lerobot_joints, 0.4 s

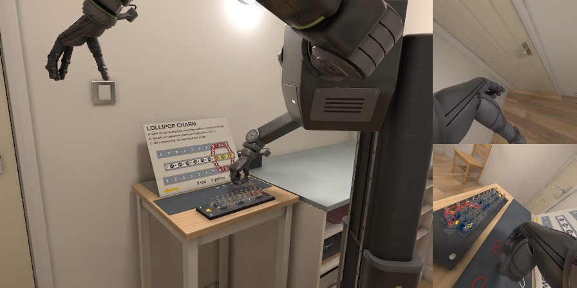R joints -49 49 20 89 106 -47 -82, 226 -462 27, -4 6 -100, 79 61 0, 6, tips 14 26 90, 15 54 91, 5 36 61, -8 35 54, -19 34 48. L joints 123 28 -112 98 83 -67 72, 568 70 461, 0 0 -100, -100 0 0, 81, tips 13 10 103, 18 -89 104, 3 -89 105, -11 -90 102, -24 -88 86. Torso joints 860. Base. Camera 238 682 466, 7 -97 -23, -100 -8 1
{"right_j1.pos": -48.8, "right_j2.pos": 49.1, "right_j3.pos": 20.3, "right_j4.pos": 89.2, "right_j5.pos": 105.9, "right_j6.pos": -46.5, "right_j7.pos": -82.2, "right_grip.pos": 7, "right_thumb_x.pos": 14.2, "right_thumb_y.pos": 26.5, "right_thumb_z.pos": 90.0, "right_index_x.pos": 14.9, "right_index_y.pos": 53.5, "right_index_z.pos": 91.5, "right_middle_x.pos": 5.1, "right_middle_y.pos": 35.9, "right_middle_z.pos": 61.2, "right_ring_x.pos": -8.4, "right_ring_y.pos": 34.6, "right_ring_z.pos": 54.0, "right_little_x.pos": -18.6, "right_little_y.pos": 34.0, "right_little_z.pos": 47.8, "left_j1.pos": 123.4, "left_j2.pos": 27.9, "left_j3.pos": -112.2, "left_j4.pos": 98.3, "left_j5.pos": 83.0, "left_j6.pos": -67.0, "left_j7.pos": 72.5, "left_grip.pos": 100, "left_thumb_x.pos": 12.6, "left_thumb_y.pos": 10.3, "left_thumb_z.pos": 103.3, "left_index_x.pos": 17.7, "left_index_y.pos": -89.0, "left_index_z.pos": 104.3, "left_middle_x.pos": 3.3, "left_middle_y.pos": -89.5, "left_middle_z.pos": 105.3, "left_ring_x.pos": -10.5, "left_ring_y.pos": -90.1, "left_ring_z.pos": 102.1, "left_little_x.pos": -23.6, "left_little_y.pos": -87.9, "left_little_z.pos": 85.7, "t1.pos": 859.8, "forward.pos": 0.0, "left.pos": 0.0, "turn_left.pos": 0.0}

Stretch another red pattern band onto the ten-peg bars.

{"right_j1.pos": -48.6, "right_j2.pos": 48.6, "right_j3.pos": 19.6, "right_j4.pos": 89.1, "right_j5.pos": 105.0, "right_j6.pos": -45.0, "right_j7.pos": -81.4, "right_grip.pos": 2, "right_thumb_x.pos": 14.2, "right_thumb_y.pos": 28.9, "right_thumb_z.pos": 89.6, "right_index_x.pos": 14.9, "right_index_y.pos": 51.0, "right_index_z.pos": 91.6, "right_middle_x.pos": 4.7, "right_middle_y.pos": 36.6, "right_middle_z.pos": 62.3, "right_ring_x.pos": -8.4, "right_ring_y.pos": 33.6, "right_ring_z.pos": 55.5, "right_little_x.pos": -17.6, "right_little_y.pos": 32.8, "right_little_z.pos": 49.9, "left_j1.pos": 123.4, "left_j2.pos": 27.9, "left_j3.pos": -112.2, "left_j4.pos": 98.3, "left_j5.pos": 82.9, "left_j6.pos": -67.0, "left_j7.pos": 72.5, "left_grip.pos": 100, "left_thumb_x.pos": 12.6, "left_thumb_y.pos": 10.3, "left_thumb_z.pos": 103.3, "left_index_x.pos": 17.7, "left_index_y.pos": -89.0, "left_index_z.pos": 104.3, "left_middle_x.pos": 3.3, "left_middle_y.pos": -89.5, "left_middle_z.pos": 105.3, "left_ring_x.pos": -10.5, "left_ring_y.pos": -90.1, "left_ring_z.pos": 102.1, "left_little_x.pos": -23.6, "left_little_y.pos": -87.9, "left_little_z.pos": 85.7, "t1.pos": 859.8, "forward.pos": -0.1, "left.pos": 0.0, "turn_left.pos": 0.0}
